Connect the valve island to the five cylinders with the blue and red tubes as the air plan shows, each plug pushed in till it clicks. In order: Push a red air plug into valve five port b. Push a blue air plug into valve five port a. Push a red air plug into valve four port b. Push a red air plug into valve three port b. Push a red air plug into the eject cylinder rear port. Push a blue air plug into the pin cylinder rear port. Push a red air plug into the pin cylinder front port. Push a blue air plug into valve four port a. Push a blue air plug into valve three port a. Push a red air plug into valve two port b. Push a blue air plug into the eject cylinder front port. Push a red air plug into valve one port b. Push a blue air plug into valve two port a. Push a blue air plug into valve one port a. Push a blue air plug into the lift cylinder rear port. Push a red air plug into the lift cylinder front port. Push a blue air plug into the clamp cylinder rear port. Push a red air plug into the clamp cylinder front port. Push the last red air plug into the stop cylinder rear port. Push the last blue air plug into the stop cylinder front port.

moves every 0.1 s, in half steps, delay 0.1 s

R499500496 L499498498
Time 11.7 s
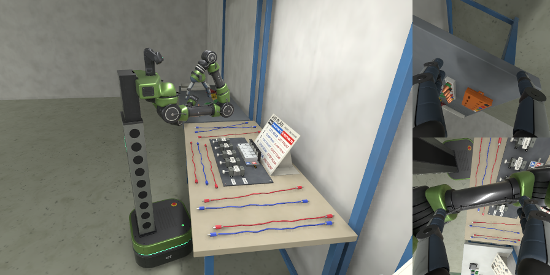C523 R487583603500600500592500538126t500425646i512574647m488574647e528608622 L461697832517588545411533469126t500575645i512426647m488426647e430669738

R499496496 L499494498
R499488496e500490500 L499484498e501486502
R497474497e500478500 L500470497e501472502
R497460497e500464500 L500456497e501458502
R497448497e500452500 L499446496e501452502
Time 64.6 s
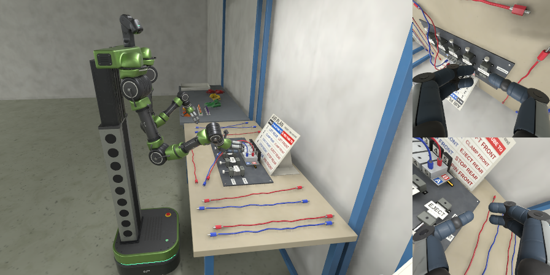C523 R547645540585547523551435443024t500479629i512520631m488520630e435648538 L482656678549576458495551586023t500521630i512481630m488481630e392651651

R451490397465488475500 L505516411518542503500
R451488397463488476500 L502514411518542503500
R448482397463488476500 L500512411518542503500
R448480397463486479500 L497510410517542501500
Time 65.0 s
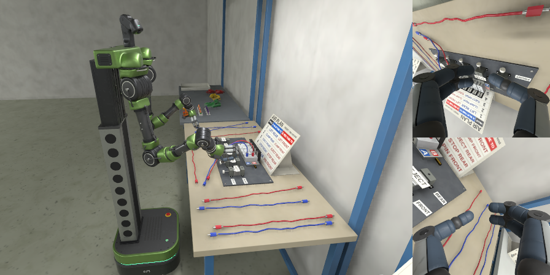C523 R539644521591537520542418462024t500479629i512520631m488520630e428650537 L483659662535582456517541590023t500521630i512481630m488481630e389651652

R448476397463486479500 L492510412517542501500
R447476395463486479500 L490508411517542498500
R446472394463486479500 L485504412517544498500
R444470395462484480500 L481502413517544498500
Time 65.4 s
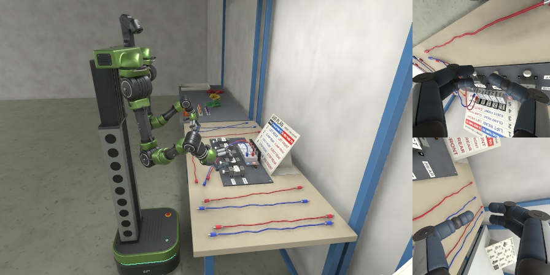C523 R530640502593529521533407486024t500479629i512520631m488520630e425650535 L482661645523588458540530586023t500521630i512481630m488481630e388651654

R444470395463484482500 L479502415517542501500
R444470395463486482500 L477502415517542501500
R442472396463486482500 L474500414516542500500
R442470396462486480500 L471498414517544498500
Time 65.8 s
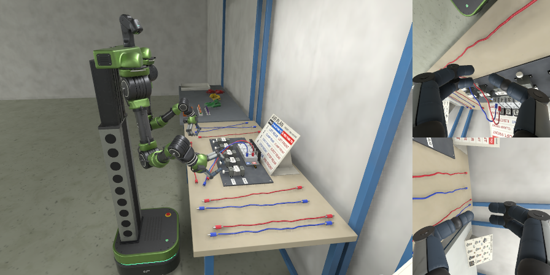C523 R520635483594523524521403510024t500479629i512520631m488520630e425649529 L479662630513592464562521576023t500521630i512481630m488481630e390651657

R443470404465486480500 L468500417517542498500
R448472412467488483500 L468500417517542498500
R457478429474490485500 L465500417516542500500
R467482446480492489500 L465498417516542500500
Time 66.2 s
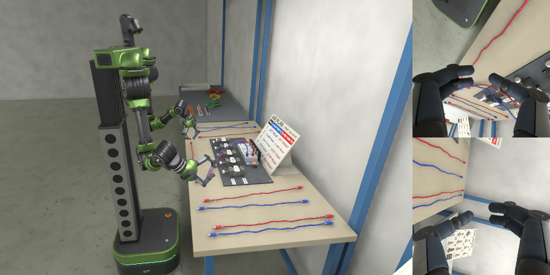C523 R510630465594518528508406533024t500479629i512520631m488520630e425648521 L474662614505596473580513559023t500521630i512481630m488481630e394651657

R477488467 L462500416516542500500
R488492486493498498500 L462500416517542498500
L468500435513534500500
L481498463507520499500
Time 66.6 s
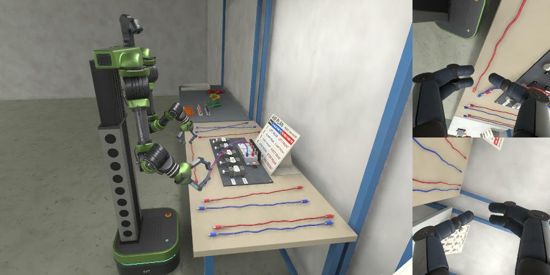C523 R506628458594516531502409542024t500479629i512520631m488520630e425646516 L467662599500599483593507537023t500521630i512481630m488481630e399651654

hold
hold
L497500503
hold
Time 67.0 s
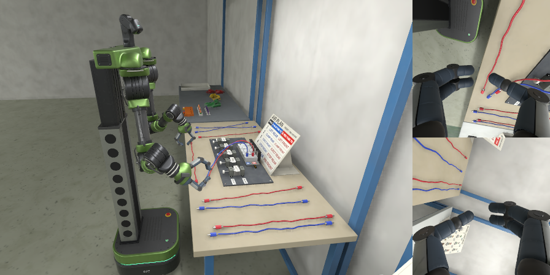C523 R506627458594517530503409542024t500479629i512520631m488520630e425646516 L465662594499599487596505529023t500521630i512481630m488481630e401651652

hold
hold
R497498505 L498500504
R497496505
hold
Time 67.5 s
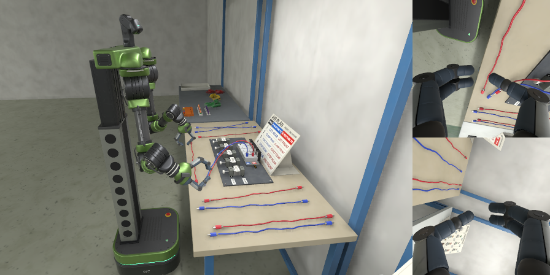C523 R506628458594517530503409542024t500479629i512520631m488520630e425646517 L465662595498599486596505529023t500521630i512481630m488481630e400651652

hold
hold
L487500479504512499500
L478500459509522498500
L475500453510524499500
